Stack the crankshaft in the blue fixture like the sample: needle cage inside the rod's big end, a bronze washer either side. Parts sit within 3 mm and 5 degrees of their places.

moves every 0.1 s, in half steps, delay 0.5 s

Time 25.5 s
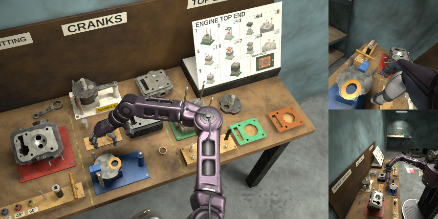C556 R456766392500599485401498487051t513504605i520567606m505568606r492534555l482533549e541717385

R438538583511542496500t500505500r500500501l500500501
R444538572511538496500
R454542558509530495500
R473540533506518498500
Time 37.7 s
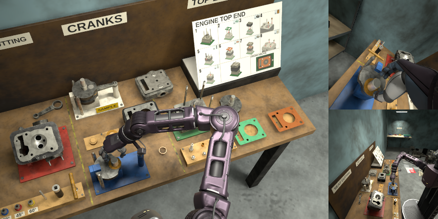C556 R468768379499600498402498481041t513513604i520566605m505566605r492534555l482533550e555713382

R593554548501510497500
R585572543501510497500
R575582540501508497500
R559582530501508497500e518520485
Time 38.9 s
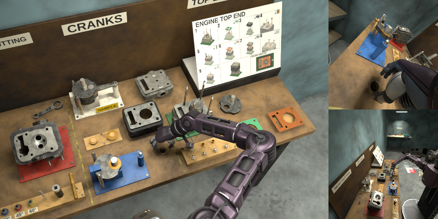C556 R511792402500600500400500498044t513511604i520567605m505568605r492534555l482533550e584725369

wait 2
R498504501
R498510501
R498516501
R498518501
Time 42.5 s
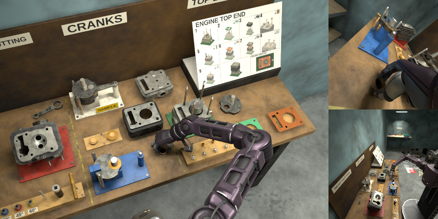C556 R510799402500600500400500498028t512517604i520558605m505557605r492534552l482533547e582727370

R443402469500488500500
R440400466500486500500e475468515
R431408460498484501500e467460520
R424420457498482501500
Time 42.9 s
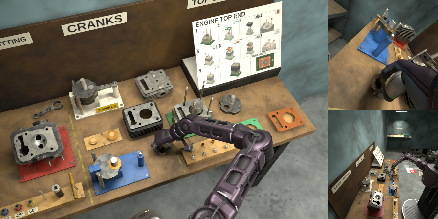C556 R509794402500600500400500497028t512517604i520558605m505557605r492535551l482534546e583725370

R411440450500480500500
R400456443500478500500
R395470441500478500500
R398480442500478500500e407470530
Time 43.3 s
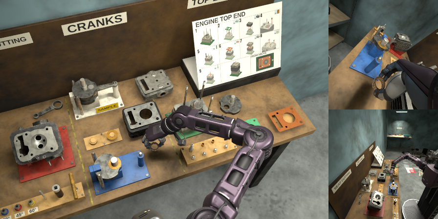C556 R500778397500600501400500490027t512517604i520558605m505557605r492535550l482534545e580722371

R411492450500480500500
R431504460499484503500
R460518476t501508499
R486524490
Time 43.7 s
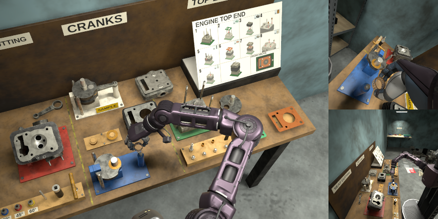C556 R482765387500600500403500476027t512517604i520558605m505557605r492535550l482534545e565713379

R499520496r500500499
R501510497
R499502498
hold
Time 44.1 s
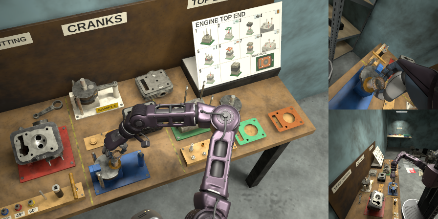C556 R466764378500600500407500464027t512517604i520558605m505557605r492535550l482534545e552711382

hold
hold
hold
R499502498497500497500
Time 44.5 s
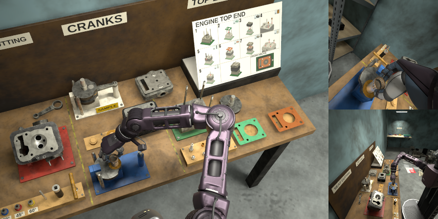C556 R466768378499600499407499464027t512518605i520558605m505557605r492535549l482534545e551712383

R498506501494500496500
R497508499
R497510499
R499514498
R501518497
R499522498
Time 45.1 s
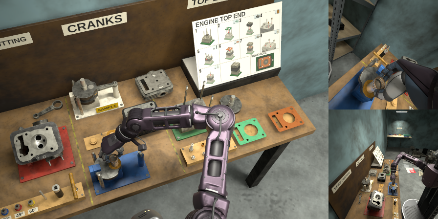C556 R466768378500600499407499464027t512518605i520558605m505557605r492535549l482534545e551712383

R499522498
R499522498
R499520498
R499516498
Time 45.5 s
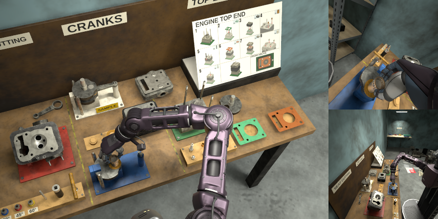C556 R465770378501600497407500464027t512518605i520558605m505557605r492535549l482534545e550714383

R499510498
hold
hold
hold
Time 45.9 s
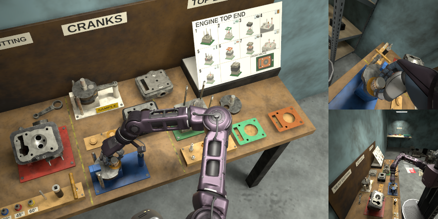C556 R466774378501600497407500464027t513518605i520558606m505557605r492535549l482534545e550716384

hold
hold
hold
hold
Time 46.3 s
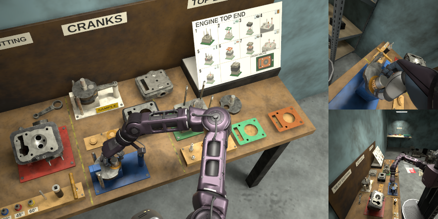C556 R466776378501600497407500464027t513518605i520558606m505557605r492535549l482534545e550717384

Rt501504499i499497499m500499500
Rt500499500i500499500m500499500
Rt500498500i500502500m500502500
Rt500496500i500504500m500505500
Rt500492500i500510500m500511500r500500502l500500501
Rt500495500i500508500m500509500l500499503
Rt500498500
Ri500501500r500500502l500500503
hold
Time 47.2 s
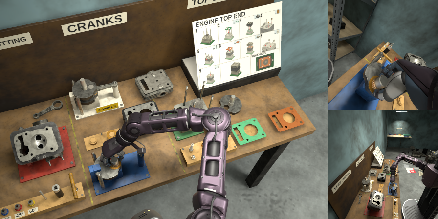C556 R466776378501600497407500464030t513516605i520559606m505557605r492535549l482534545e550717384

Rr500500502
R499498496l501500501
R499496496r500500502
R499490498
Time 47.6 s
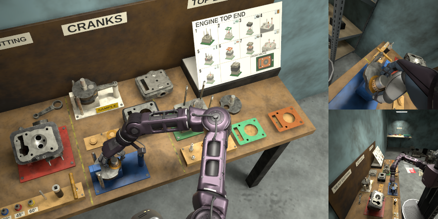C556 R466777378501600497407500464045t513510605i520568606m505568605r492535551l482533547e550717384

R499482498l500500501
R499472498r500499501e501482497
R499464498
R499468498
R499480498
hold
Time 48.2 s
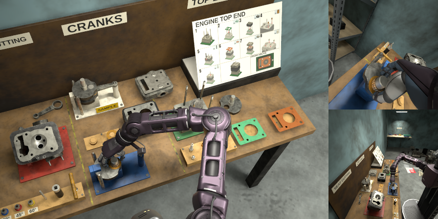C556 R466776378501600497407500464044t513511605i520568606m505568605r492535554l482533550e550716384

hold
hold
R503494509500508500500t500505500i500495500m500495500
R508488523500518500500
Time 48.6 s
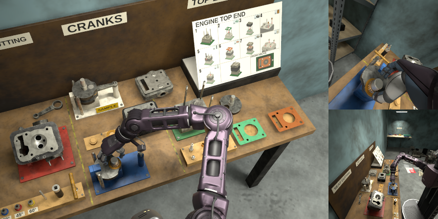C556 R466770378501600497407500464044t513511605i520568606m505568605r492534555l482533550e550713383

R512480540500530500500t500503500i500499500m500499500
R516476552502536499500t500507499i499496499m500497499r500500499l500500498
R518474557502540499500t500502500i500497500m500499500r499500500l500500499
R519472561502542499500t500506499i500495499m500496499r500500499l500500499
R519472561502544499500t500498500i500501500m500500501r500500501l500500501e519476489
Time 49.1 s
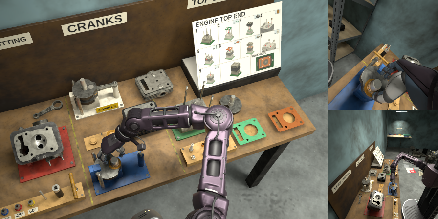C556 R466769379501600497406500465043t513512605i520567606m505567605r492534555l482533550e550713383

R518472559502544499500
R516472558502542499500
R516476552500536500500
R510482537500526500500
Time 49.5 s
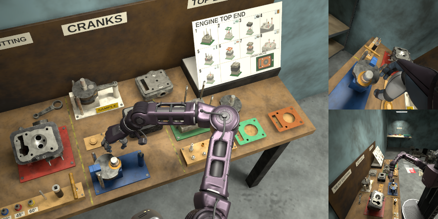C556 R469765389501600497401500490031t513518604i520561605m505563605r491534555l482533549e556710381

R508488523502518499500
hold
hold
R499500498500500500500
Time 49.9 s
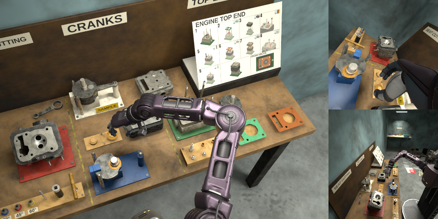C556 R472760400500600497401500515033t513517604i520562605m505563606r492534555l482533550e558707380

hold
hold
B501499503
B505497513
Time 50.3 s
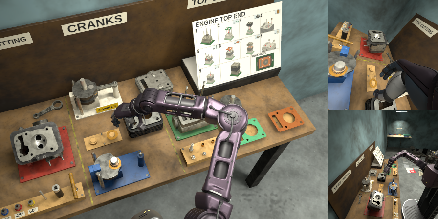C556 R474758405500600498404500528034t513516604i520563605m505563606r492534555l482533550e559706379

B511494528
B516492544
R494502502 B521489556
B524488565
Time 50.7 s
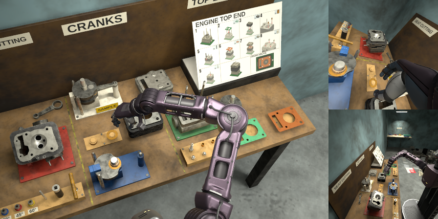C556 R474758406500600497404500528034t513516604i520563605m505563606r492534555l482533550e559706380

B527486573
B529486577
B529486576
B528487573
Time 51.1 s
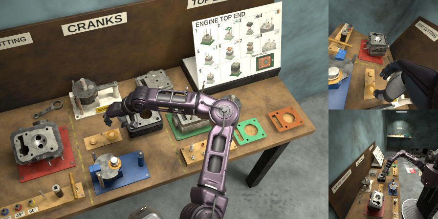C556 R464758406500600498402500521034t513516604i520563605m505563606r492534555l482533550e550706387

B525488567
B521489557
B516491545
B511494531
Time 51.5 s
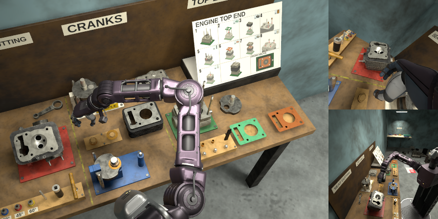C556 R435758405500600497400500501034t513516604i520563605m505563606r492534555l482533550e524706403

B506497516
hold
hold
hold
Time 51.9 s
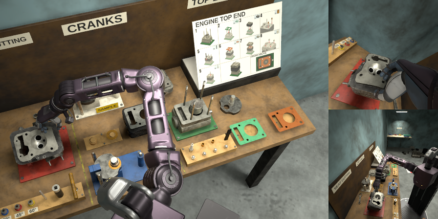C556 R407758399501600498402501482034t513516604i520563605m505563606r492534555l482533550e495706414

hold
hold
hold
hold
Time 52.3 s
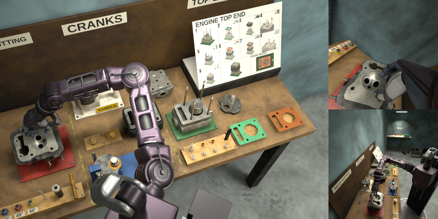C556 R400758396501600498403501476034t513516604i520563605m505563606r492534555l482533550e486706416

R499498509500508500500
R495500521500516500500
R492500539500526500500
R489500548502534499500
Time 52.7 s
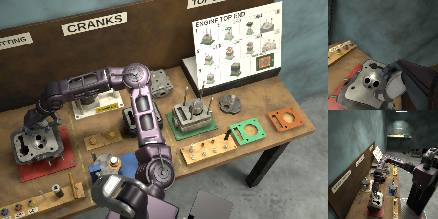C556 R400758396501600498403500476034t513516604i520563605m505563606r492534555l482533550e486706416

R488500557503540501500
R486500558503542501500
R487502560501542502500
R488504557502540499500
R489510559502540499500e487506498
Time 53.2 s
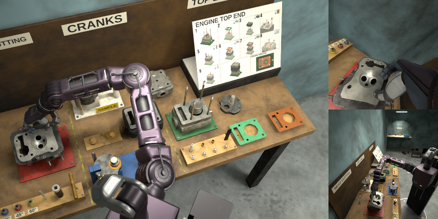C556 R399758401501600497401501487034t513516604i520563605m505563606r492534555l482533550e486706416

R488514557502542499500e482508498
R486522558503542501500
R486532558502540499500
R487546560502540499500e472528497
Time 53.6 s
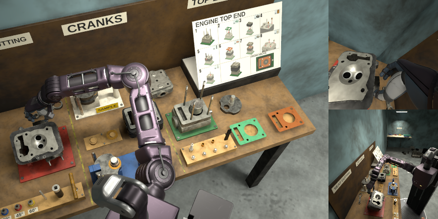C556 R396758411500600498401500511034t513516604i520563605m505563606r492534555l482533550e486705416

R489558559502542499500e470538498
R489568559503542501500
R486574558503542501500
R486576558502540499500
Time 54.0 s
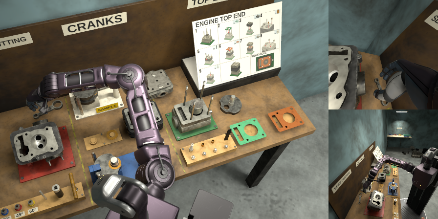C556 R394761423500600498407501537034t513516604i520563605m505563606r492534555l482533550e482706415

R487576555502540499500
R489572548502534499500
R493564534503524501500
R496550518503514501500
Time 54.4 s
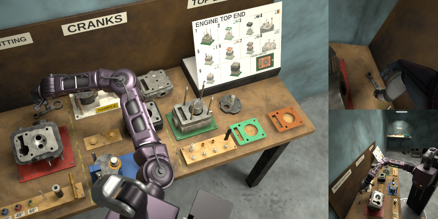C556 R392772434500600499421501561034t513516604i520563605m505563606r492534555l482533550e476712415

R499536504
R502520499
R501508497
hold
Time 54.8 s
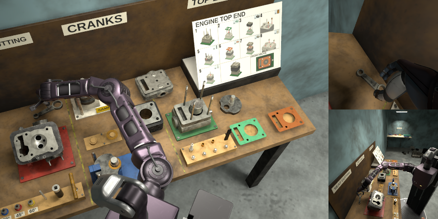C556 R389786445500600499439501579034t513516604i520563605m505563606r492534555l482533550e466721411

hold
hold
hold
hold
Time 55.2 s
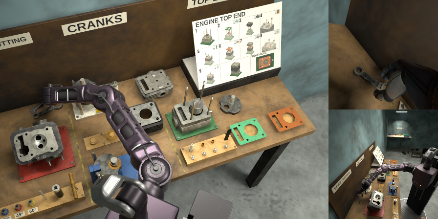C556 R388794448500600500444500583034t513516604i520563605m505563606r492534555l482533550e463726410

hold
hold
hold
R501496497
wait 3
R501506496498498501500
R499512496e492504496
R499518498
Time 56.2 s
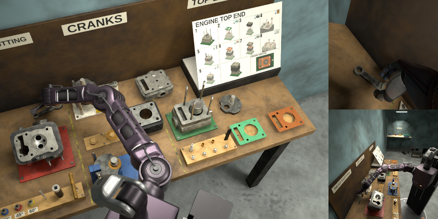C556 R388794448500600500444500583034t513516604i520563605m505563606r492534555l482533550e463727410

R499516498
R501514497
R501510497
R501506497
hold
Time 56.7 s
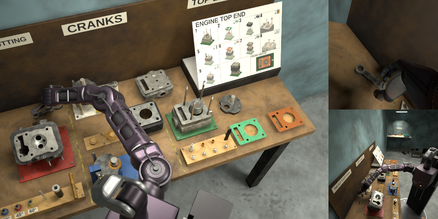C556 R388796448500600499443500582034t513516604i520563605m505563606r492534555l482533550e462727409

hold
hold
hold
hold
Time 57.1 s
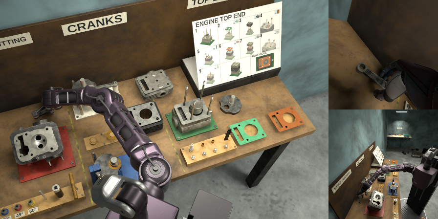C556 R388799448500600499443500582034t513516604i520563605m505563606r492534555l482533550e462729409

hold
Rt500504500i500496500m500494499
hold
Rt500504500i500496500m500494500
Rt500503500i500496500m500501500
Rt500503500i500496500
Rt500503500i500496500
Rt500503500i500496500
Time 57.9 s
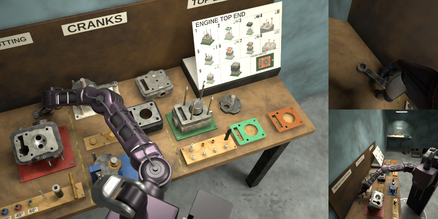C556 R388799448500600499443500582028t513519604i520560605m505559605r492534555l482533550e462729409

Rt500504500i500501500
hold
Ri500497499m500498499
Rt501510497i499492498m500494498r500500498l501500498
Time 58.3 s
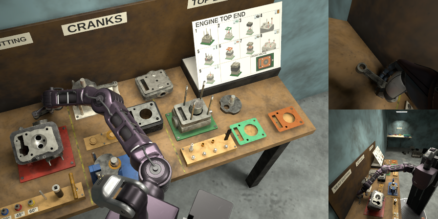C556 R388799448500600499443500582023t513522604i520556605m505560605r492534555l482533550e462729409

Rt502518493i499488497m500490497
Rt502519492m499491497r500500497
Rt502519493i498488497l500500498
Ri498488496m499492498r500500498
Rr500500498l500500498
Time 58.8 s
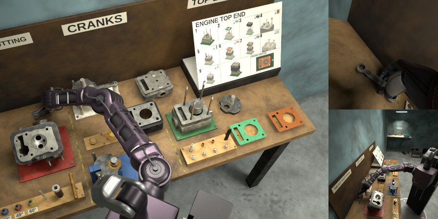C556 R388799448500600499443500582020t513525604i520556605m505560605r492534555l482533550e462729409

Rr500500498l501500498
R501494497
R500476494500498500500t502520492r500500498l500501498
R501452489500492500500
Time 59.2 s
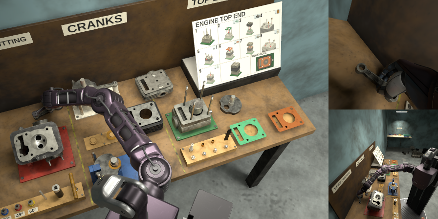C556 R388799448500600499443500582015t513527604i520554605m505556604r492534553l482533548e462729409

R498418475500482500500
R500394462500472500500m500493497r500501498l500501499
R499380454498464501500e540434518
R500378451498462501500e541438513
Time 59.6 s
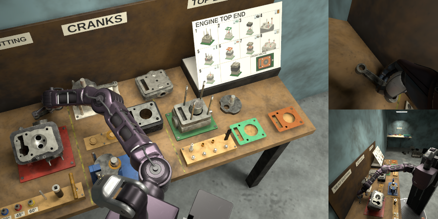C556 R388799448500600499443500582015t513527604i520553605m505555604r492534550l483533545e462729409

R499376449498460501500e537442508
R501378449498460501500t503519493r499501499l500500499e534454507
R503388448498458501500e529462505
R505406447498456501500e522470503
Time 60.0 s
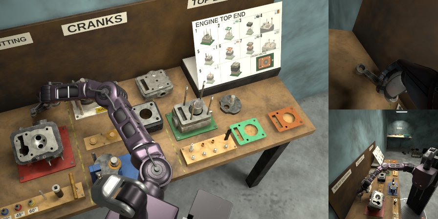C556 R388787444500600499435500576015t512527604i520553605m505555605r492534549l482534544e466721411

R505428447498456501500
R507444447496456501500
R510462448496456501500
R512472449496456501500
